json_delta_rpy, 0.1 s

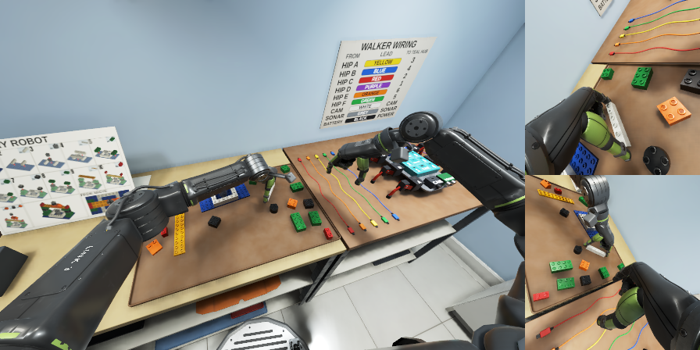R 477 -315 164, 0 1 -100, 67 75 0, 51, tips 15 2 124, 15 92 126, 6 44 74, -10 40 66, -22 39 59. L 573 -98 24, 0 -1 -100, -90 44 0, 69, tips 15 12 123, 15 -101 125, 6 -44 74, -10 -40 66, -21 -39 59. Base. Camera 105 -13 548, 72 -8 -68, -12 -99 0

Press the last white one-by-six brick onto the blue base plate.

{"left": {"position": {"x": 0.1, "y": 0.2, "z": -0.6}, "grip": 0.55, "thumb": {"thumb_x": 0.0, "thumb_y": 3.3, "thumb_z": -1.7}}}
